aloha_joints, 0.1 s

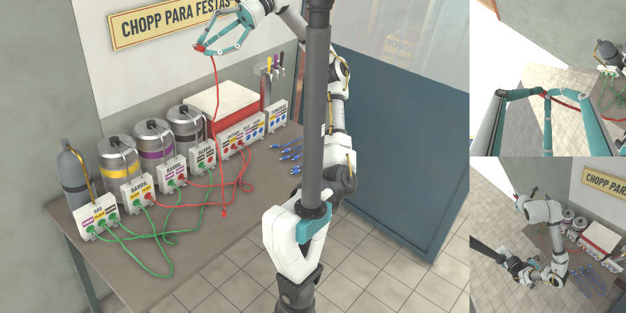R joints 142 41 -77 77 -32 72 -18, 407 22 1556, 16 91 -38, -6 -37 -93, 13, tips 0 -18 198, 6 3 199, -13 7 198. Torso joints 266. Base. Camera -387 685 1973, 56 -56 -61, -70 -71 1
[2.477, 0.719, -1.335, 1.350, -0.556, 1.258, -0.313, 0.07, 0.000, -0.018, 0.198, 0.006, 0.003, 0.199, -0.013, 0.007, 0.198, 0.266, 0.000, 0.000, 0.000]

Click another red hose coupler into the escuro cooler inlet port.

[2.465, 0.703, -1.339, 1.317, -0.559, 1.267, -0.337, 0.00, -0.001, -0.018, 0.198, -0.007, 0.002, 0.194, 0.002, 0.002, 0.192, 0.266, 0.000, 0.000, 0.000]
